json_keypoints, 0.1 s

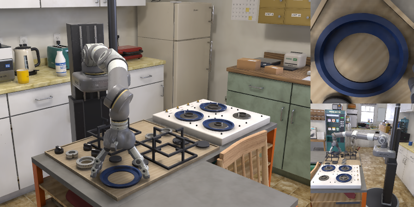R 815 -175 35, -1 0 -100, -63 -78 0, 152, tips 0 -96 174, 30 94 176, 0 94 176, -30 94 176. Base. Camera 1862 -597 645, -84 45 -30, 48 88 0
{"arm": {"points": [815.9, -175.0, 155.4, 869.2, -108.0, 35.0, 761.3, -242.3, 35.8], "thumb": [0.0, -95.6, 173.8], "index": [30.3, 94.2, 176.2], "middle": [0.0, 94.0, 176.2], "ring": [-30.3, 93.9, 176.5]}, "base": [0.0, 0.0, 0.000]}

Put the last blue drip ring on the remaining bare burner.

{"arm": {"points": [816.7, -174.9, 148.2, 870.3, -107.9, 28.0, 762.4, -242.2, 28.4], "thumb": [0.0, -96.0, 174.1], "index": [30.3, 94.4, 176.0], "middle": [0.0, 93.3, 176.7], "ring": [-30.3, 94.4, 176.0]}}
